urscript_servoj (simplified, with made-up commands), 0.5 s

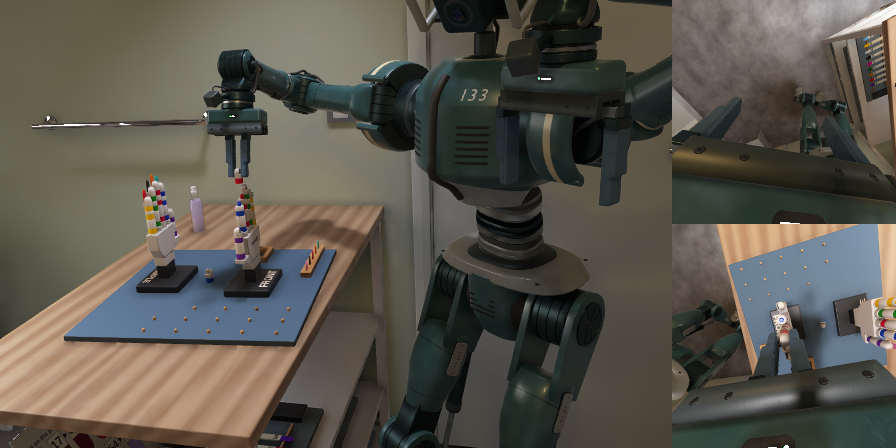R joints 103 90 -82 124 -76 91 -8, 356 -349 267, 21 19 -96, 69 -72 1, 15. L joints -3 120 23 105 124 -99 25, 352 386 373, 0 0 -100, 0 -100 0, 110. Torso joints 439. Base. Camera 891 771 552, -53 -78 -32, -81 58 -7
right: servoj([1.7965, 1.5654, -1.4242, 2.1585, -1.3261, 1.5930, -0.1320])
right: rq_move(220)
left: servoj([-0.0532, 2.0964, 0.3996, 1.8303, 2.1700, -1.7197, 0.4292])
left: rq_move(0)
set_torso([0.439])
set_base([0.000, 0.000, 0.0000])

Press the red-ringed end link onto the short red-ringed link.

right: servoj([1.7905, 1.5724, -1.4261, 2.1620, -1.3223, 1.5895, -0.1565])
right: rq_move(254)
set_base([0.000, 0.000, -0.0002])
